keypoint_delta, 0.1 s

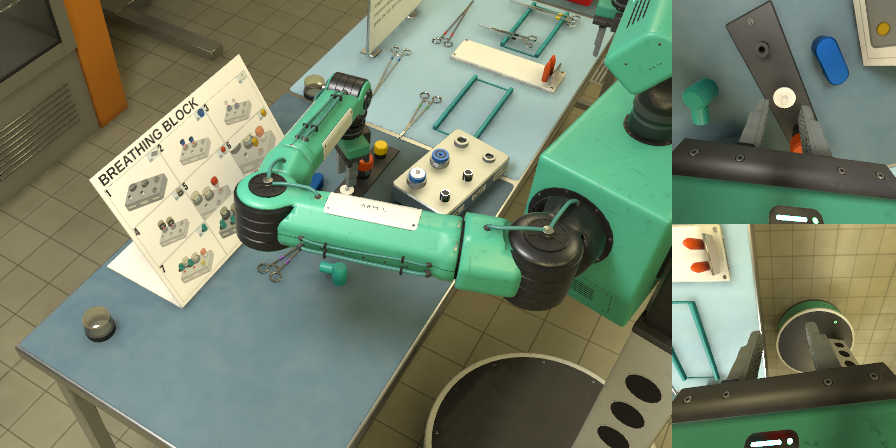R 602 976 1375, 0 100 0, 92 0 -39, 49. L 20 1089 1111, 0 100 0, -41 0 91, 34. Base. Camera 1158, 0 75 67, 100 0 0

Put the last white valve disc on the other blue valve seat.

R500500500499500500500500500 L501519500500500501500500501 B500500500
